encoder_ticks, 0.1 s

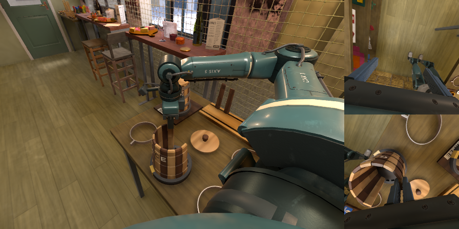R joints 90 73 -94 119 -92 87 -3, 380 -320 1037, 0 -1 -100, 75 -66 1, 7. L joints -6 124 23 95 126 -100 17, 371 412 1297, 0 0 -100, 0 -100 0, 110. Torso joints 489. Base. Head -43 41. Camera 90 -57 1425, 55 -51 -66, -68 -73 0
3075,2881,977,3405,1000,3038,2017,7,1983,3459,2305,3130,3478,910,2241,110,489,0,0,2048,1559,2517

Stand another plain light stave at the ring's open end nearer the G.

3062,2881,970,3402,989,3021,2016,0,1981,3461,2306,3128,3479,910,2241,110,489,0,0,2048,1560,2517
